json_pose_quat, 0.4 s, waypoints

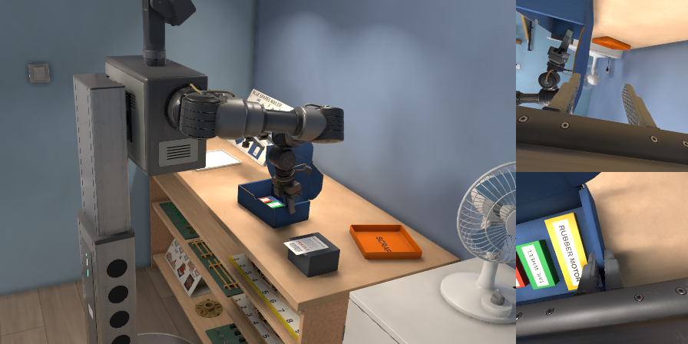R 506 -104 861, 26 0 -97, 1 -100 0, 9. L 636 239 972, 1 -96 -29, 100 1 0, 60. Base. Camera -500 -1391 1629, 52 77 -36, 84 -53 6
{"right": {"position": [0.506, -0.104, 0.861], "rotation": [0.001, 0.991, 0.003, 0.130], "gripper": 0.009}, "left": {"position": [0.636, 0.239, 0.972], "rotation": [0.424, 0.563, 0.572, -0.421], "gripper": 0.060}, "base": [0.000, 0.000, 0.000]}

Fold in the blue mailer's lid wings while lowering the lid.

{"right": {"gripper": 0.007}, "left": {"position": [0.602, 0.192, 0.975], "rotation": [0.434, 0.554, 0.568, -0.427]}}
